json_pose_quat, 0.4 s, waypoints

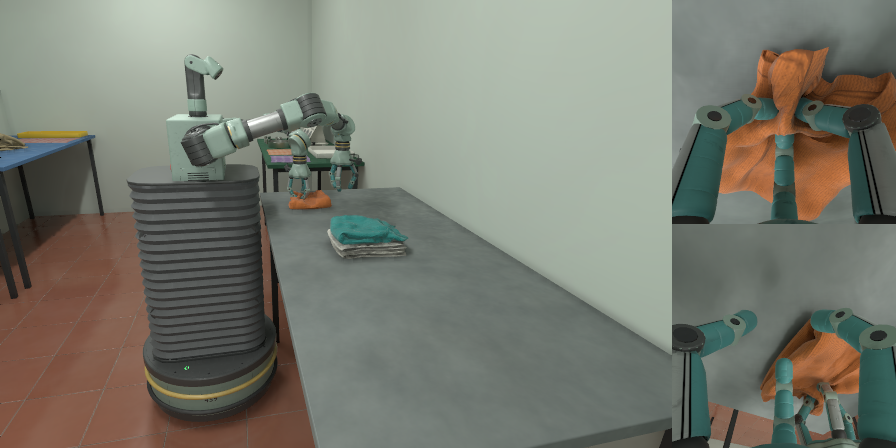R 562 -4 90, 0 0 -100, -100 -2 0, 54, tips 0 -35 147, 30 17 147, -30 17 147. L 408 113 19, 0 0 -100, 49 87 0, 12, tips 0 16 144, 12 -6 143, -12 -6 143. Base. Camera 156 -1557 473, 23 92 -32, 97 -23 2
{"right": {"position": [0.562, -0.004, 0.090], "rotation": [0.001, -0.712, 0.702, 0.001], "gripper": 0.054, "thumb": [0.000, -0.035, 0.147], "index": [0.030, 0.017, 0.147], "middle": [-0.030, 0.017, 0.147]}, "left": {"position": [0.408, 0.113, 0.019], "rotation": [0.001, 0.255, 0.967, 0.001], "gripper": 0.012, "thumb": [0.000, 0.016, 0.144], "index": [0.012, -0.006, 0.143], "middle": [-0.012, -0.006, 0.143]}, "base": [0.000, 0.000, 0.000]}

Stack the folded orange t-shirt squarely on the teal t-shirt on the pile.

{"right": {"position": [0.562, -0.001, 0.090], "rotation": [0.002, -0.715, 0.699, 0.001], "index": [0.031, 0.018, 0.147], "middle": [-0.030, 0.017, 0.146]}, "left": {"position": [0.408, 0.113, 0.023], "rotation": [0.000, 0.251, 0.968, -0.002], "gripper": 0.000, "thumb": [0.000, -0.003, 0.133], "index": [-0.012, 0.007, 0.126], "middle": [0.012, 0.007, 0.126]}}
